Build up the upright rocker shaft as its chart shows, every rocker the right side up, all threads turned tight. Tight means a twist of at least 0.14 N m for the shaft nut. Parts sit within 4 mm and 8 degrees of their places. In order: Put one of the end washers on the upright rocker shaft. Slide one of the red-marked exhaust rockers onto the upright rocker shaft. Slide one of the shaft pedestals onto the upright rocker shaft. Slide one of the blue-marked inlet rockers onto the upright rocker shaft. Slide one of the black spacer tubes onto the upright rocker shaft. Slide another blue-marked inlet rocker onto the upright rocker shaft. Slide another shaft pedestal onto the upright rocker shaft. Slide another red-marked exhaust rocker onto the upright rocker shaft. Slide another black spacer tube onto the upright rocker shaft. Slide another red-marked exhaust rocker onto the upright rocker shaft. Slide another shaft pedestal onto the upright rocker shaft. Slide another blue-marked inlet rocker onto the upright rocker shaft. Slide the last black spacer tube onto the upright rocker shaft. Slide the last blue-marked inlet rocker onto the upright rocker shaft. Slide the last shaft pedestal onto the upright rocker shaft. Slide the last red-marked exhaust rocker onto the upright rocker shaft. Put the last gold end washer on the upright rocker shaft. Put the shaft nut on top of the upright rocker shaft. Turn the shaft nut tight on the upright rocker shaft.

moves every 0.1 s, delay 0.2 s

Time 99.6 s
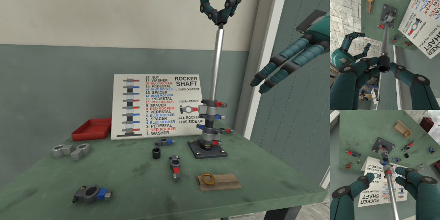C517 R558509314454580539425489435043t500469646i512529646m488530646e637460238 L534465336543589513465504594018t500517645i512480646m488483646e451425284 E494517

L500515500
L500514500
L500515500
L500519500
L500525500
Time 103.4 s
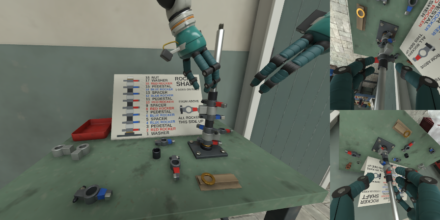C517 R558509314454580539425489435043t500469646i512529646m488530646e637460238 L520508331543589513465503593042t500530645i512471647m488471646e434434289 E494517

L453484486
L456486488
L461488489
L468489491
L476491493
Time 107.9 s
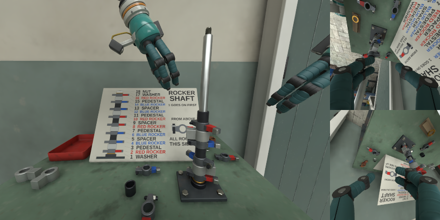C511 R565515312455580540423488438038t500473645i512528646m488528646e635455232 L499500323544589509474503597042t500530645i512471647m488471646e409430285 E500511

R492541532500493499500t500498501
R492544531500495500500i500501500
R492545530500497500500
R493542527500498500500
R493537523
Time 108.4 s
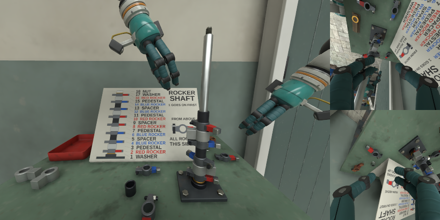C511 R560537329451581532432487428039t500471646i512527647m488528646e619448259 L499500323544589509474503597042t500530645i512471647m488471646e409430285 E500511

R495529518500499500500
R496521512
R498510506
R499503502501500500500
hold
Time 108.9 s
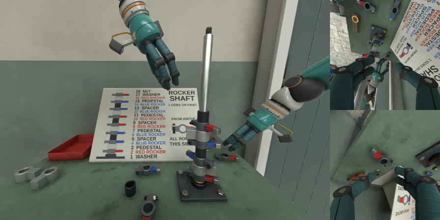C511 R557554339450581530434487426039t500471646i512527646m488528646e614459270 L499500323544589509474503597042t500530645i512471647m488471646e409430285 E500511

hold
R497508501
R493516502
R493518502
R496517501
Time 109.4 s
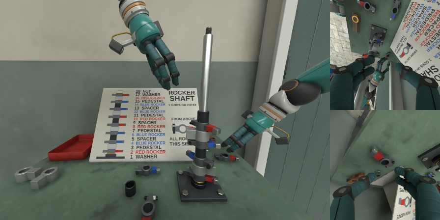C511 R556556340450581531434487426039t500471646i512527646m488528646e612461272 L499500323544589509474503597042t500530645i512471647m488471646e409430285 E500511

R497514501500499500500e494507506
R499511500e493502506
R500506500
hold
R500501500
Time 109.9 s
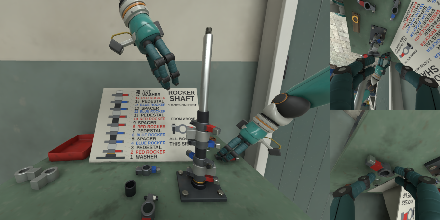C511 R554564340450581530435487425039t500471646i512527646m488528646e609465275 L499500323544589509474503597042t500530645i512471647m488471646e409430285 E500511

hold
R500500500t500508500i500491500
Ri500488498
Ri500488498
Ri500488497
Rt500504499i500487495
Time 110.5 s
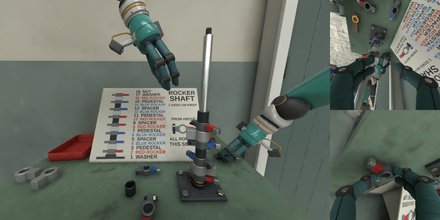C511 R554564340450581530435487425030t500477646i512520646m488528646e609465275 L499500323544589509474503597042t500530645i512471647m488471646e409430285 E500511

Rt500506498i500487495
Rt500509497
Rt500512497
Rt500514496
Rt500516495
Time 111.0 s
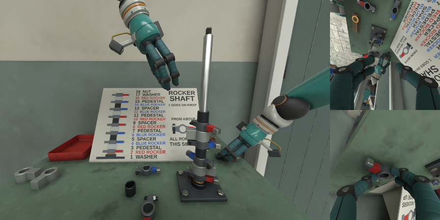C511 R554564340450581530435487425029t500477646i512517645m488528646e609465275 L499500323544589509474503597042t500530645i512471647m488471646e409430285 E500511

hold
hold
R500490500
R500480500
R499469499e508483490
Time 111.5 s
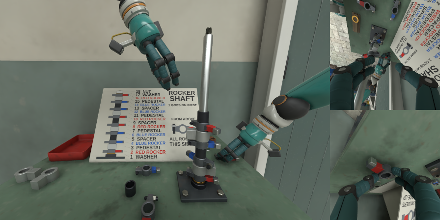C511 R554564340450581530435487425026t500481645i512520646m488528646e610464274 L499500323544589509474503597042t500530645i512471647m488471646e409430285 E500511

R498461498
R498453498
R496448497500499500500
R495447496500498500500
R495448496e509484483
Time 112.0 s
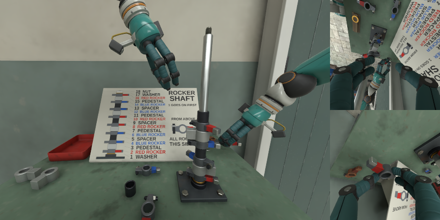C511 R554543339450581530435488425026t500481645i512521646m488528646e613451267 L499500323544589509474503597042t500530645i512471647m488471646e409430285 E500511

R495448496499498500500e508486483
R496447496
R494447495500498501500
R492448494500497501500
R492449493500496500500
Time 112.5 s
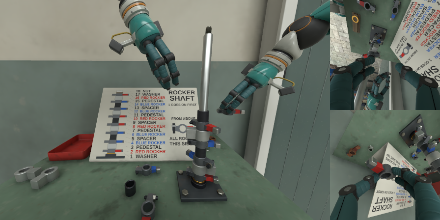C511 R551514337449581528437487423026t500481645i512521646m488528646e617442258 L499499323544589509474503597042t500530645i512471647m488471646e409430285 E500511

R490449492500496500500
R488450490500495500500
R486450488500494500500
R483452486500493500500
R480455484500493500500
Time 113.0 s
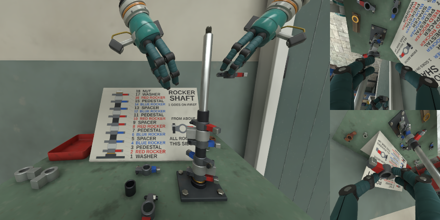C511 R545486332447581524444487418026t500481645i512521646m488528646e616435254 L499499323544589509474503597042t500530645i512471647m488471646e409430285 E500511

R474462479500494500500
R469469475500494500500
R468481473500495500500
R470490474500496501500
R475496479
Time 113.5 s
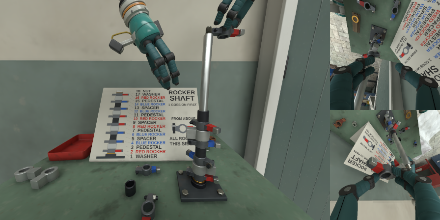C511 R532465321444581518454488412026t500481645i512521646m488528646e611429253 L499499323544589509474503597042t500530645i512471647m488471646e409430285 E500511

R482499485499499500500
R491500492499499500500
R497500497
hold
hold
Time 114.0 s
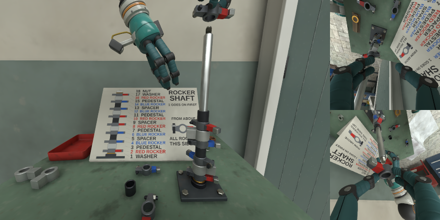C511 R522463312444581516457487411026t500481645i512521646m488528646e609426253 L499499323544589509474503597042t500530645i512471647m488471646e409430285 E500511

R500503501499500500500 L493502498500504500500i500501500
R500505502498500500500 L486505497500509500500t500496499i500503499m500502500
R500506502497500500500 L480507496500513499500t500499500i500501500m500499500
R500507501497500500500 L477508495500516499500m500501500
R500511500 L473509494500517499500
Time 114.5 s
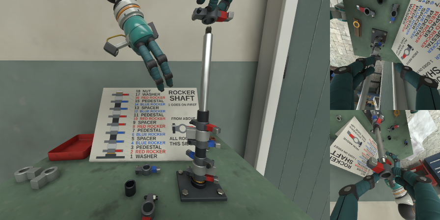C511 R522465313443581513457484411026t500481645i512521646m488528646e609427254 L494501321545589504486503599039t500528645i512473646m488471646e404434285 E500511

R500513500 L472510494500518499500i500499500
R500514500 L472510493500519499500
R500515500 L472511494500519499500
R500515500 L472511494500518499500e485510493
R500515501 L472510493500518499500
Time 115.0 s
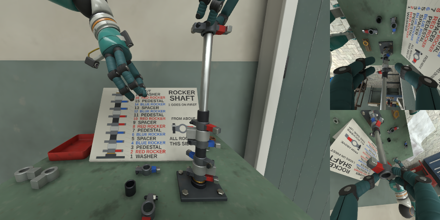C511 R522473313443582512457483411026t500481645i512521646m488528646e610428255 L479507317546588488521502598041t500529645i512471646m488472646e392443282 E500511

R500517500 L472510493500519500500
R500522500 L472511494500519500500
R501530500 L473511495500519499500
R501538500 L472511495499519499500
R500545501 L472513497499519499500
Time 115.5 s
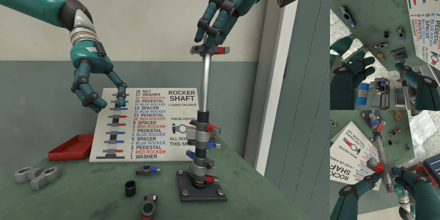C511 R522485313443582512457483411026t500481645i512521646m488528646e611431256 L463513313540588473553502584041t500529645i512471646m488472646e386449279 E500511

R500547501 L473514499500519500500
R500542500500500499500t500497501 L473517502500518500500
R500534500t500494501 L473519505500518499500e503508506
R500524500500500500500t500493501 L473521508499519499500
R501515502t500496500 L473522511499519500500
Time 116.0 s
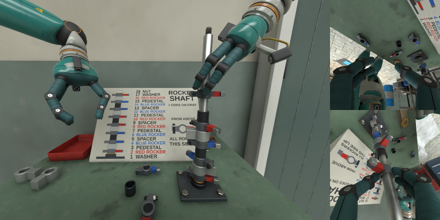C511 R521508313444582512457483411029t500478646i512519646m488528646e610435262 L447522313529587460579501561041t500529645i512471646m488472646e385454280 E500511

R501508503t500501499 L473523511499519500500
Rt500504499 L473523511500519499500
L474522511500518499500
Rt500505500 L484514507500511500500
Rt500507500
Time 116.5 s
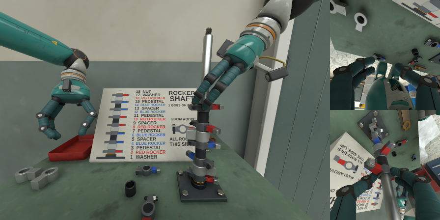C511 R521512312444582511457483412029t500477646i512518645m488528646e609436263 L432534319515586451596500529041t500529645i512471646m488472646e389462286 E500511

Rt500509499
R500500500500500500500t500509498 L500500500500500500500
Rt500510496
Rt500510495
Rt500510494
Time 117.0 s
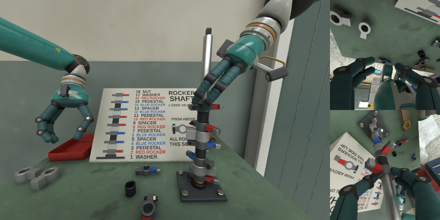C511 R521512312444582511457483412027t500479646i512519645m488528646e609436263 L430535319513586450597500526041t500529645i512471646m488472646e389463286 E500511

hold
Rt500500501i500488496
Rt500500501i500494498 L496504502500503500500
Ri500501500 L490509505500507500500
Rt500500499i500503500m500502500 L483514507499511500500
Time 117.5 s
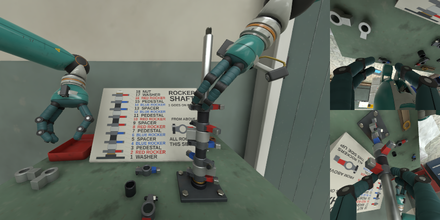C511 R521512312444582511457482412029t500477646i512518645m488528646e609436263 L430536319512586450597500524041t500529645i512471646m488472646e390463286 E500511

Rt500499499i500504500m500504500 L479518509499515500500
R507495499t500497499i500504500m500505500 L476522510500517500500
R516488497t500493500i500507501m500504500 L474522510500518500500
R528484494i500506501m500501500 L475521509499518500500
R538483492i500505501m500497500 L478519509499517500500
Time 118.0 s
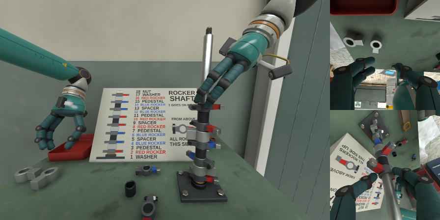C511 R525510312444582511457483412038t500474645i512524646m488533646e613437260 L417546324498585448600500496041t500529645i512471646m488472646e394470290 E500511

R543485492 L482516508500513500500
R542486492i500502500 L486512505501510500500
R534489493 L492507503500506500500
R525491494 L497502502500502500500
R515495497
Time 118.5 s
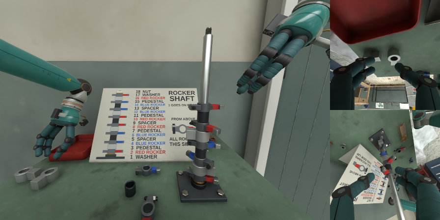C511 R546502307443582512457483411043t500470645i512529647m488530646e627444244 L408553328486585449597500474041t500529645i512471646m488472646e397475292 E500511

hold
L500500500
R500500500
L500500499
L505505494
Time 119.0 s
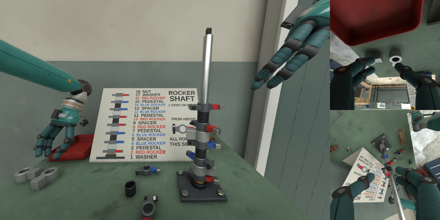C511 R550500306444582511457483411043t500470645i512529646m488530646e629446241 L408553328486585449597500474041t500529645i512471646m488472646e397475292 E500511

L511511487
L514515485
L513516486
L509516490
L504515496
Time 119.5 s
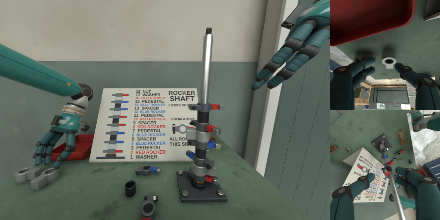C511 R550500306444582511457483411043t500470645i512529646m488530646e629446241 L413559322486585449597500474041t500529645i512471646m488472646e395476291 E500511

L501510499
L500504500
hold
hold
Lt500499500i500501500m500501500
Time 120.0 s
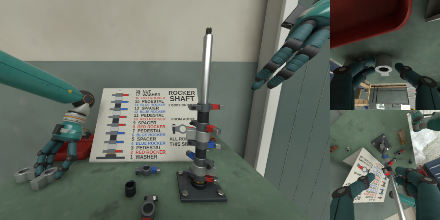C511 R550500306444582511457483411043t500470645i512529646m488530646e629446241 L414564321486585449597500474040t500529645i512471646m488472646e396479291 E500511

Lt500495500i500505500m500504500
hold
Lt500495500i500505500m500504500
Lt500495500i500505500m500504500
Lt500501500i500500501
Lt500496499i500503499m500502500
Lt500490496i500507497m500506498
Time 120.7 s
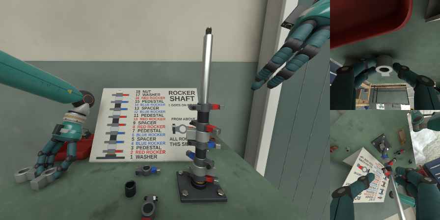C511 R550500306444582511457483411043t500470645i512529646m488530646e629446241 L414564321486585449597500474031t500524646i512476647m488476646e396479291 E500511

Lt500484494i500512496m500510497
hold
Lm500511497
L496494502t500487496e500494500
L492486505e499490500
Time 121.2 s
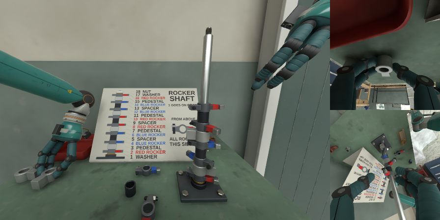C511 R550500306444582511457483411043t500470645i512529646m488530646e629446241 L414564321486585449597500474028t500522644i512477646m488477646e396479291 E500511

L491476507500498500500
L492467508500496500500
L504460506500491500500
L520460501500485500500
L529460498500482500500
